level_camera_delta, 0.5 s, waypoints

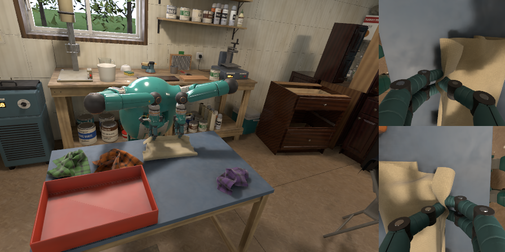R -137 631 1027, 2 100 -8, -34 8 94, 0, tips 0 -4 142, 12 8 145, -12 7 145. L 8 630 1076, 3 100 -7, 33 -8 -94, 0, tips 0 3 142, 12 -6 145, -12 -6 145. Base. Camera 689, 5 46 89, 99 -11 0

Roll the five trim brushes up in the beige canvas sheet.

R503535490509500503500t500515492i500485493m500487494 L504534491508500502500t500487493i500513494m500513494 B500500500
